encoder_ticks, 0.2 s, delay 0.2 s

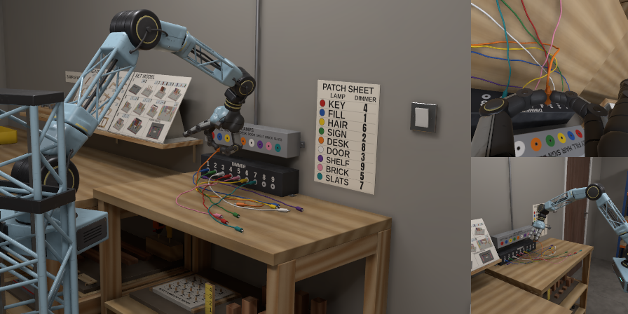R joints 20 34 -4 83 29 65 -123, 801 -178 160, 18 37 -91, 1 93 38, 4, tips 0 -17 157, 30 125 156, 0 10 160, -30 126 155. Torso joints 409. Base. Camera -1297 -1089 573, 91 37 -19, 38 -93 1
2273,2433,2008,2989,2381,2788,647,4,0,-17,157,30,125,156,0,10,160,-30,126,155,409,0,0,2048

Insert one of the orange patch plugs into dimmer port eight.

2333,2488,1988,3024,2495,2705,671,0,0,5,143,30,125,156,0,-24,132,-30,126,156,409,0,0,2048
